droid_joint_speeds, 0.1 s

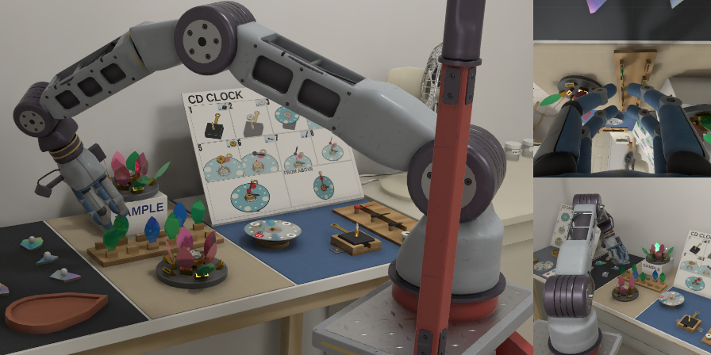R joints -14 63 59 -24 79 42, 926 56 921, -20 -46 -86, 94 -34 -3, 13, tips 18 -15 146, 18 15 146, -18 14 147, -18 -14 146. Torso joints 459. Base. Camera -248 1167 1516, 56 -77 -30, -80 -60 4

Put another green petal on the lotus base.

[0.01, 0.03, 0.01, -0.01, -0.03, 0.01, 0.89, 0.000, 0.000, 0.000, 0.000, 0.000, 0.000, 0.000, 0.000, 0.000, 0.000, 0.000, 0.000, 0.000, 0.000, 0.000, 0.00]
